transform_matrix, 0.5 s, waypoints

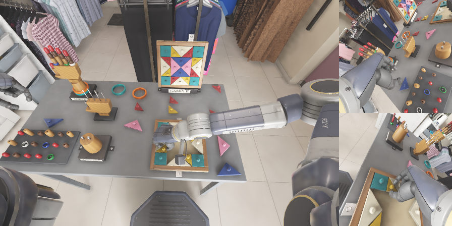R 341 36 34, 0 0 -100, 28 96 0, 12, tips 15 27 125, 15 65 125, 7 44 70, -10 40 62, -22 40 56. L 411 528 221, 0 0 -100, -82 58 0, 14, tips 15 -27 124, 15 -68 125, 7 -44 74, -10 -40 66, -21 -39 59. Base. Head 2 55. Camera 105 4 617, 57 2 -82, 3 -100 0
right matrix: -0.959 0.284 -0.004 0.341 0.284 0.959 -0.001 0.036 0.003 -0.002 -1.000 0.034; gripper: 0.012; thumb: 0.015 0.027 0.125; index: 0.015 0.065 0.125; middle: 0.007 0.044 0.070; ring: -0.010 0.040 0.062; little: -0.022 0.040 0.056
left matrix: -0.577 -0.817 -0.005 0.411 -0.817 0.577 -0.004 0.528 0.006 0.001 -1.000 0.221; gripper: 0.014; thumb: 0.015 -0.027 0.124; index: 0.015 -0.068 0.125; middle: 0.007 -0.044 0.074; ring: -0.010 -0.040 0.066; little: -0.021 -0.039 0.059
base: 0.000 0.000 0.000
head: 0.033 0.957

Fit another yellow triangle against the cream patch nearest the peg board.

right matrix: -0.961 0.275 -0.003 0.360 0.275 0.961 -0.001 0.034 0.003 -0.002 -1.000 0.065; gripper: 0.015; index: 0.015 0.069 0.125; middle: 0.006 0.044 0.074; ring: -0.010 0.039 0.065; little: -0.021 0.040 0.059
left gripper: 0.015; thumb: 0.015 -0.026 0.124; little: -0.021 -0.039 0.058
